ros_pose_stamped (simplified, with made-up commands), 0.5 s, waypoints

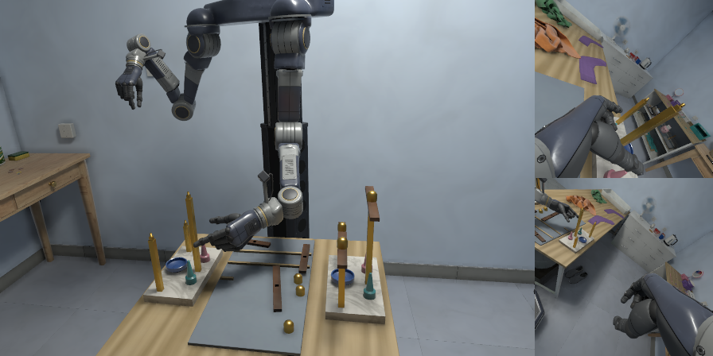R 332 -328 400, -1 -1 -100, 86 50 -1, 15, tips 15 26 124, 15 68 125, 6 43 74, -10 41 66, -21 39 59. L 517 266 142, 47 -85 -23, -86 -50 9, 68, tips 15 11 123, 15 -101 125, 7 -43 74, -10 -40 66, -22 -39 60. Base. Camera 1044 996 605, -68 -65 -34, -67 74 -5
right_pose: {position: {x: 0.3317, y: -0.3285, z: 0.3999}, orientation: {x: -0.498, y: -0.867, z: 0.004, w: 0.001}}
right_gripper: {position: 0.0149}
right_thumb: {thumb_x: 0.0146, thumb_y: 0.0258, thumb_z: 0.1245}
right_index: {index_x: 0.0153, index_y: 0.0680, index_z: 0.1253}
right_middle: {middle_x: 0.0062, middle_y: 0.0432, middle_z: 0.0742}
right_ring: {ring_x: -0.0096, ring_y: 0.0405, ring_z: 0.0655}
right_little: {little_x: -0.0210, little_y: 0.0391, little_z: 0.0592}
left_pose: {position: {x: 0.5168, y: 0.2660, z: 0.1423}, orientation: {x: 0.694, y: -0.368, z: 0.516, w: 0.341}}
left_gripper: {position: 0.0678}
left_thumb: {thumb_x: 0.0147, thumb_y: 0.0107, thumb_z: 0.1235}
left_index: {index_x: 0.0153, index_y: -0.1009, index_z: 0.1252}
left_middle: {middle_x: 0.0066, middle_y: -0.0431, middle_z: 0.0738}
left_ring: {ring_x: -0.0100, ring_y: -0.0403, ring_z: 0.0657}
left_little: {little_x: -0.0216, little_y: -0.0390, little_z: 0.0597}
base: {forward: 0.0000, left: 0.0000, turn_left: 0.000}

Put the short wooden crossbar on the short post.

right_pose: {position: {x: 0.3316, y: -0.3284, z: 0.3999}, orientation: {x: -0.498, y: -0.867, z: 0.004, w: 0.001}}
right_gripper: {position: 0.0150}
right_index: {index_x: 0.0152, index_y: 0.0676, index_z: 0.1253}
right_middle: {middle_x: 0.0061, middle_y: 0.0433, middle_z: 0.0745}
right_ring: {ring_x: -0.0097, ring_y: 0.0406, ring_z: 0.0650}
right_little: {little_x: -0.0215, little_y: 0.0391, little_z: 0.0586}
left_pose: {position: {x: 0.5147, y: 0.2654, z: 0.1531}, orientation: {x: 0.688, y: -0.396, z: 0.495, w: 0.354}}
left_gripper: {position: 0.0522}
left_thumb: {thumb_x: 0.0148, thumb_y: -0.0012, thumb_z: 0.1242}
left_index: {index_x: 0.0147, index_y: -0.0900, index_z: 0.1255}
left_middle: {middle_x: 0.0065, middle_y: -0.0433, middle_z: 0.0734}
left_ring: {ring_x: -0.0101, ring_y: -0.0404, ring_z: 0.0655}
left_little: {little_x: -0.0211, little_y: -0.0392, little_z: 0.0591}
